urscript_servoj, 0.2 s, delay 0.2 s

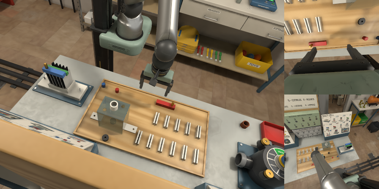R joints 38 25 -24 112 14 46 20, 285 -392 126, 0 0 -100, -100 0 0, 104. Torso joints 575. Base. Camera 296 -895 757, -7 59 -81, 95 28 13
servoj([0.6670, 0.4324, -0.4200, 1.9634, 0.2425, 0.7956, 0.3449])
rq_move(15)
set_torso([0.575])
set_base([0.000, 0.000, 0.0000])

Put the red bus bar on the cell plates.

servoj([0.5810, 0.5441, -0.3755, 1.8841, 0.2832, 0.7626, 0.4550])
